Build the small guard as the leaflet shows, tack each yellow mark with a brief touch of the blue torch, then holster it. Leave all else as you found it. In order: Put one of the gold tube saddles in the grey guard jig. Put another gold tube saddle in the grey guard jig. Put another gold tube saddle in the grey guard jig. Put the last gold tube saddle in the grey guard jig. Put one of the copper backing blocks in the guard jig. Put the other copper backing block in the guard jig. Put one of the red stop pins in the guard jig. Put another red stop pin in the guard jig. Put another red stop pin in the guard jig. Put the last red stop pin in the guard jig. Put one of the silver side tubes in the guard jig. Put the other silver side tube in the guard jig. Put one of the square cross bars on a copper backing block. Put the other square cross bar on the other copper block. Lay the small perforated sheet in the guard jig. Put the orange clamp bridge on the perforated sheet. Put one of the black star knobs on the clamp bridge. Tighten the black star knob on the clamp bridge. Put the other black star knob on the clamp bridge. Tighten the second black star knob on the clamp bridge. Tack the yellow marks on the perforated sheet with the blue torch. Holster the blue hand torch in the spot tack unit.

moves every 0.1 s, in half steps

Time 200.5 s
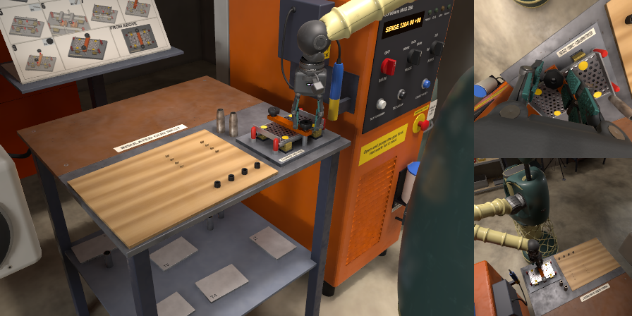C531 R547641533500600500400500508045e656535552

R499500497501400498500
R499500497500400500500
R500498500500400500500e511530512
R500500500502400501500
R500502500502400501500e509528511
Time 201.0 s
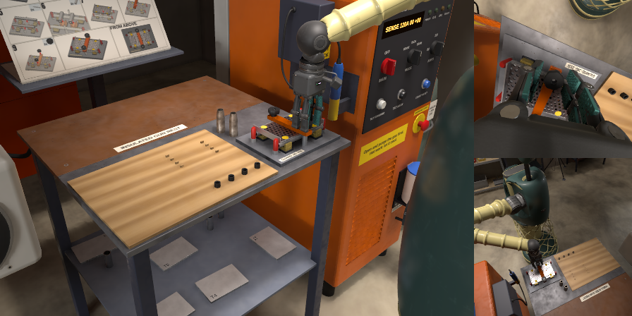C531 R547642533500600500437500422045e658543555

R498498499500398500500
R499500497501410498460e504520508
R499500497500450500460
R500500500500484500460
R500498500
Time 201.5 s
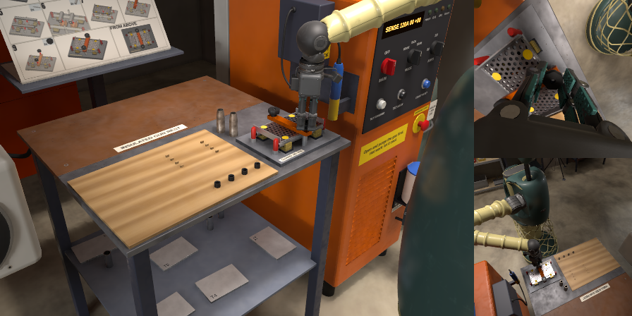C531 R547642533500600500485500401032e659547557

hold
hold
hold
hold
R500498500500544500500
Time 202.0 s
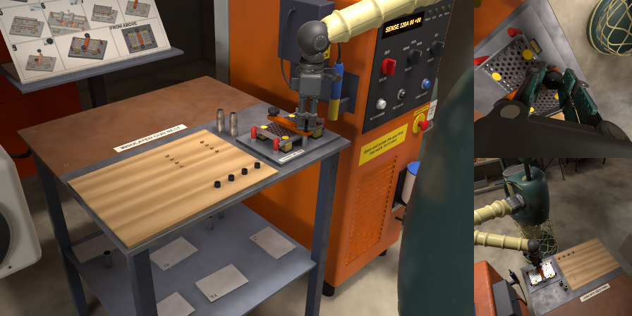C531 R547642533500600500480500402032e659547557

R500498500500588500500
R500498500500600500500e496478492
R500498500500602500500
R500498500499602502500e495476489
R500498500499602502500
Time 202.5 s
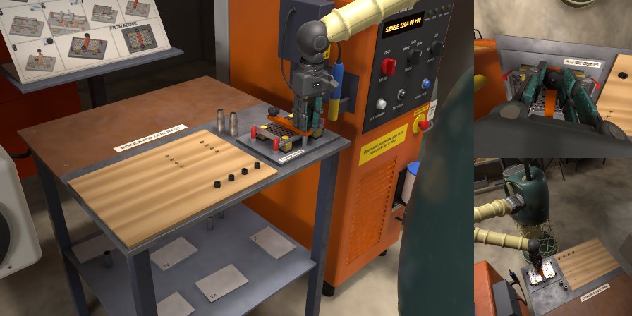C531 R547642532501600500408501460032e657540554

R500498500499602502500e495476489
R500498500499602502500
R500498500499602502500e494472487
R500498500499604502500
R500498500499604502500e487462479
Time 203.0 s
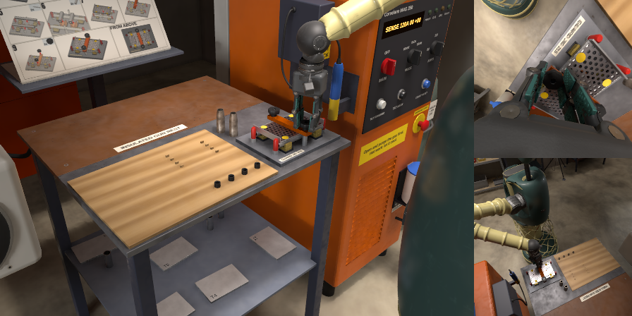C531 R547642532500600500416500554032e654532551

R500498500500604500500e486460478
R500498500500606500500
R500498500500606500500e477450473
R500498500500606500500
R500498500498606499500e470446466
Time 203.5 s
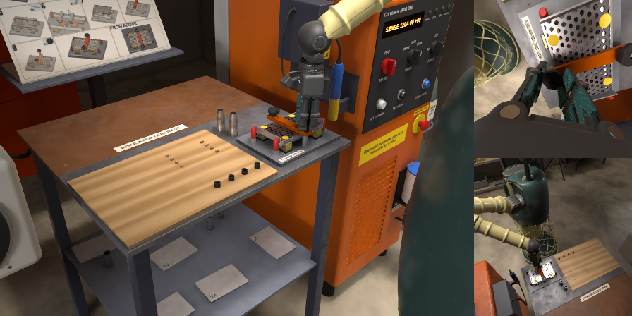C531 R547642533499600500502500600031e648519544

R500498500498608499500e466446461
R501498498498610499500e459440456
R501498498498612499500e453438452
R501498498498616499500e447438446
R501498498498618499500
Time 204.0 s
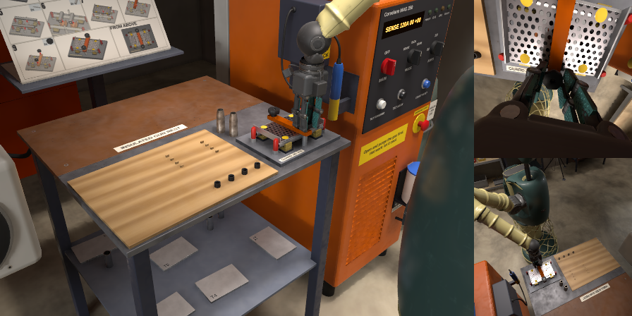C531 R547642533499600500590500545031e636503531

R501498498498616499500e435440432
R501498498500616500500e433446431
R501498498500618500500
R501500498500616500500e425454426
R501500498500616500500
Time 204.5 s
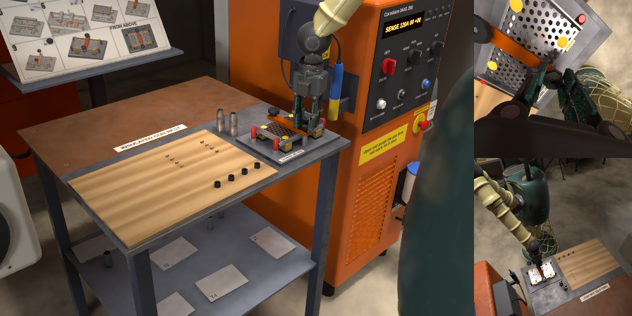C531 R547642533500600500579500439031e617488512

R501500498500616500500e423468427
R501500498501614498500
R501500498501616498500e424480430
R501500498501606498500
R501500498501562498500
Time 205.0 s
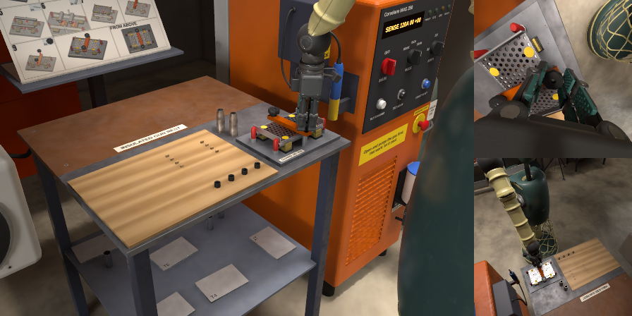C531 R547642533500600500488500401031e598482494

hold
hold
R501500498500500500514
R501500498500498500500
R501498498500490500500e490498493
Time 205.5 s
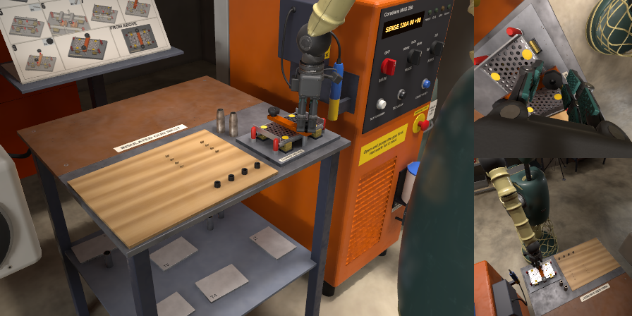C531 R547642533500600500486500401045e596482492

R498498499501458498500e502500504
R498500499501426498500
R500500500500406500500
R502500501500394500500e565514560
R500500500500386500500
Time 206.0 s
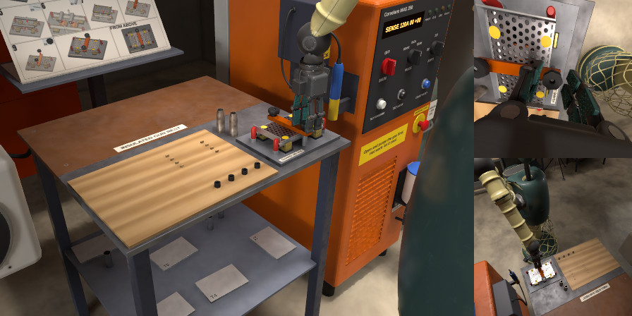C531 R548642533500600501563500422045e605483501

R498500499500384500500e574528569
R500500500500386500500e576534570
R500498500500386500500e577542573
R498498499502384501500e577550575
R500500500502386501500
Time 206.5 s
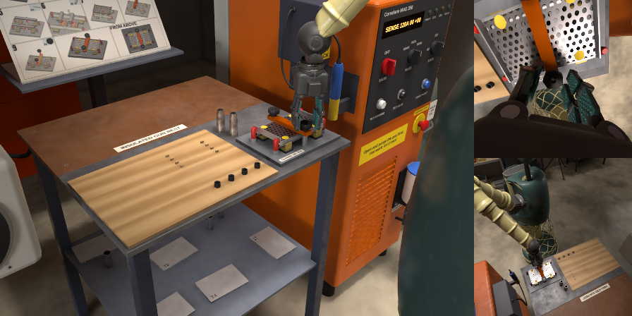C531 R547642533499600500597501523045e627494521

R500500500501386498500e567560569
R498500499501384498500
R498502499500384500500e557566559
R499500497500388500500e553566554
R501500498502392501500e546562547
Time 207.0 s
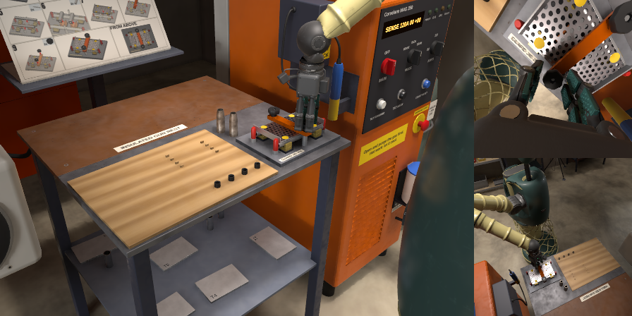C531 R547642533499600500524501597045e643512538

R500500500502394501500e536556540
R499500497501394498500e531554537
R499500497501394498500
R500500500500394500500e523548527
R500500500500396500500e524548526
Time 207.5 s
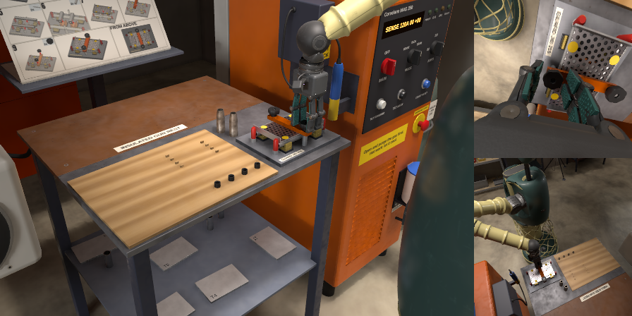C531 R547642533500600499429500571045e652526548

R500500500502396501500e519546522
R499500497502396501500
R499500497501398498500e514534519
R501500498501398498500
R500500500500400500500e514532514
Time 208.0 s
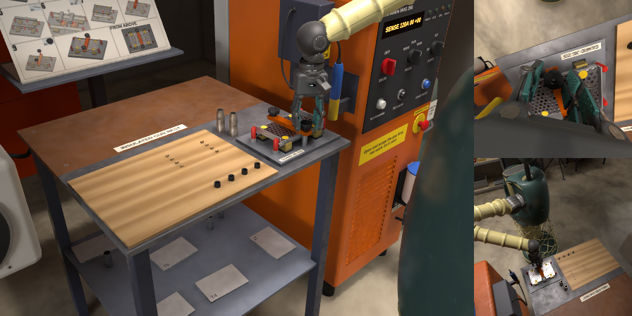C531 R547642533500600500402500479045e656537553

R498498499500400500500
R498500499502402501500e513540516
R498500499502402501500e512548518
R502500501501402498500
R501500498501400498460e506524509
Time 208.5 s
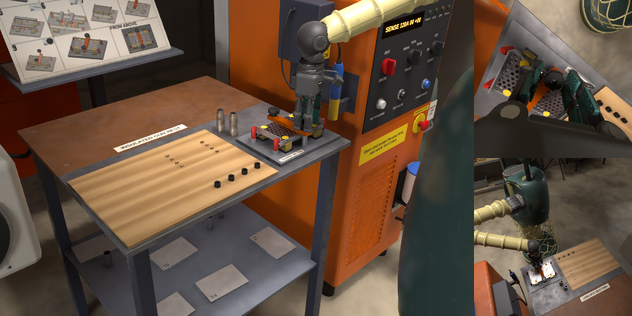C531 R547642533500600500470501405042e659548557

R499498497500424500460
R501500498500466500460
R500500500500492500490
R500500500500498500490
R500500500500500500490
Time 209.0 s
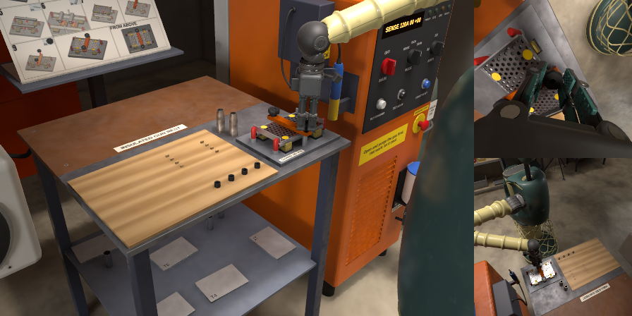C531 R547642533500600500485500401032e660549558

hold
hold
hold
R500500500500544500500
R500500500500588500500e494482494
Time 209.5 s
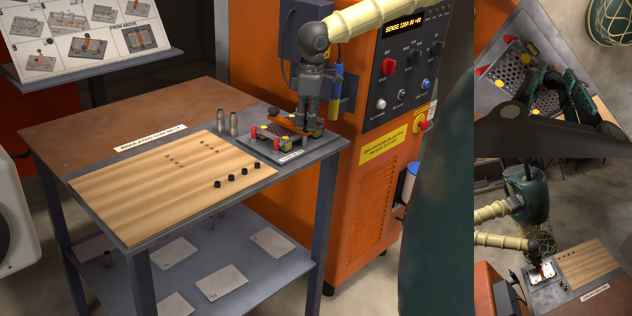C531 R547642533500600500463500407032e659548557

R500500500500602500500
R500500500500602500500e494480494
R500500500500602500500
R499500502500602500500
R499500502497602501500e495478489
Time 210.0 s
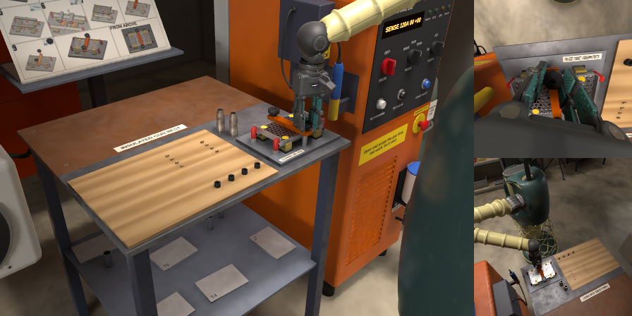C531 R547642532500600500402500478032e657541555

R499500502499602502500e497480491
R499500502499602502500
R499500502500602500500e491474489
R502500501500602500500
R502500501499604502500
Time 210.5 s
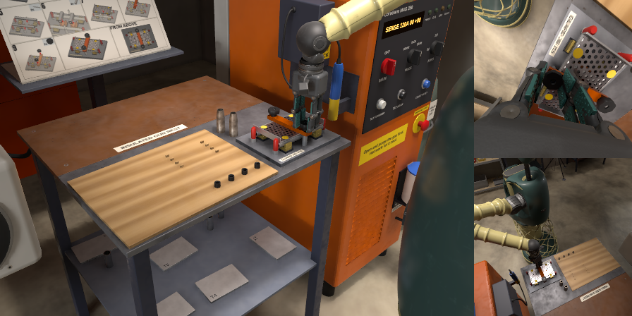C531 R547642532500600500427500569032e655534552

R502500501500604500500e486458478
R502500501500606500500
R502500501500608500500e481454475
R502500501498608499500
R502500501498606499500e472450470
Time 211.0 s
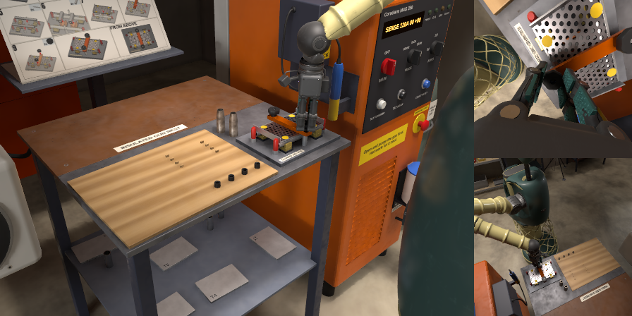C531 R547642533499600500520500598032e649521545

R503500499498606499500
R503500499498608499500e465444462
R503500499497610501500
R501500498497614501500e454440450
R501500498497618501500e447442446
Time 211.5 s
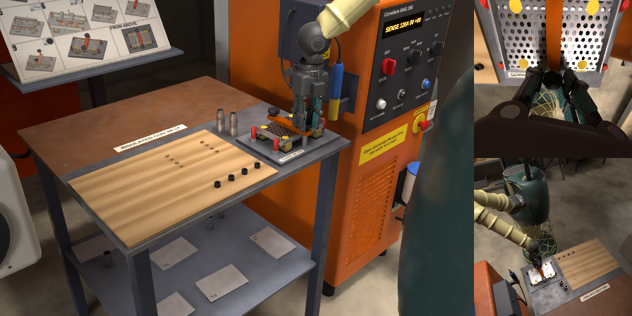C531 R547642533499600501595500531032e638505533

R502500497497618501500e442442440
R502500497497618501500e436442433
R502500497499618502500e431446430
R501500496500616500500
R501500496500616500500e423456427
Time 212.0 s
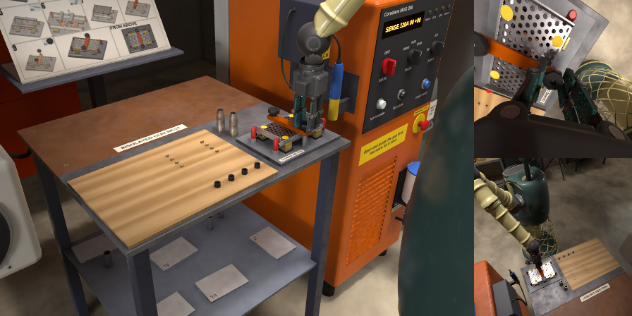C531 R547642533500600500569500428032e619490515

R499500497500618500500
R499500497500618500500e422470426
R499500497500612500500
R499500497498576499500
R498500499499530497500
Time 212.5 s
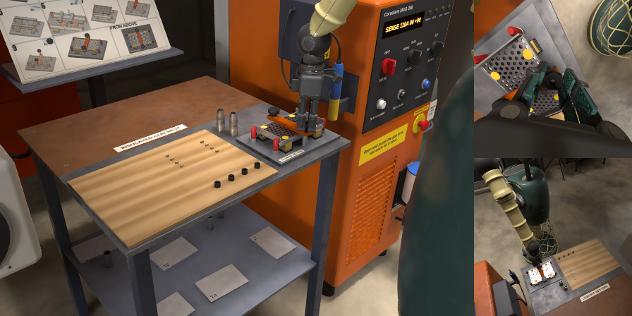C531 R548642533500600501485500401032e602483498

hold
hold
R498500499500498500514
R498500499500490500513e497500498
R498500499500458500500e508502510
